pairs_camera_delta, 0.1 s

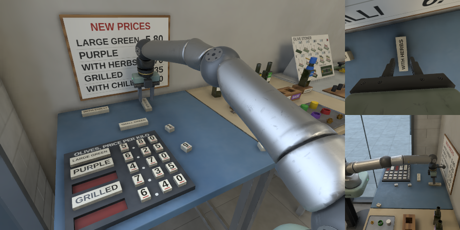R -121 -77 854, -8 79 61, 93 -17 33, 41. Base. Camera 413, 2 -86 -50

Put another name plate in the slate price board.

position x=+0 y=+14 z=+7
